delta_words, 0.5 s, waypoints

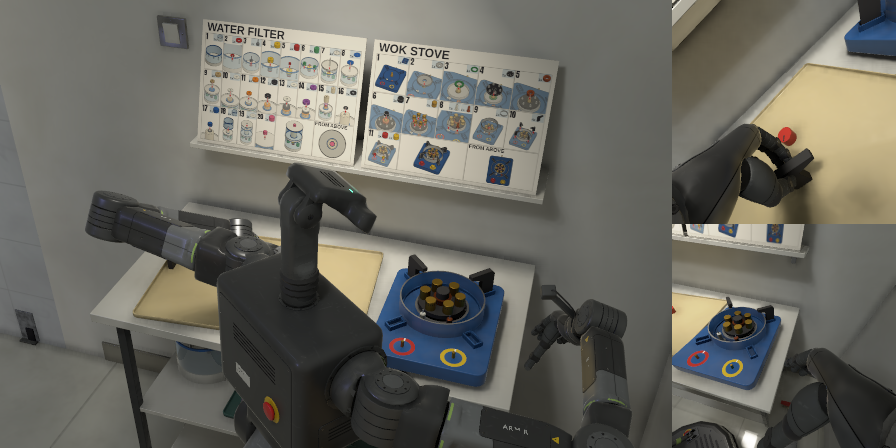R 409 1108 1199, -49 87 9, 36 11 92, 96, tips 15 -12 123, 21 106 124, 4 106 125, -13 107 122, -28 104 102. L -162 1240 1591, 0 100 0, -45 0 -89, 9, tips 15 -34 124, 24 -58 125, 7 -58 125, -10 -40 60, -21 -40 54. Base. Camera 1309, 0 56 83, 100 0 0

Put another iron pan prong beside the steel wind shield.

R right 0 tipaway 0 L right 27 up 14 away 3 ccw 4 close 9t502481494i498509497m499509496r500499497l500499498 B500500500
